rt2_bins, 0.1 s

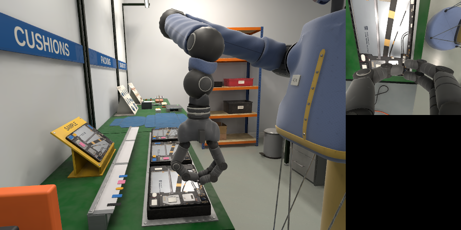R 589 216 874, 1 0 -100, -100 0 -1, 1, tips 0 -12 158, 15 11 160, -15 11 160. Base. Camera 692 769 1163, -7 -98 -18, -100 7 -3

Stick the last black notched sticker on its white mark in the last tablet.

0 128 127 123 128 128 128 255 128 128 128 128 128 128 128 128 128 128 128 128
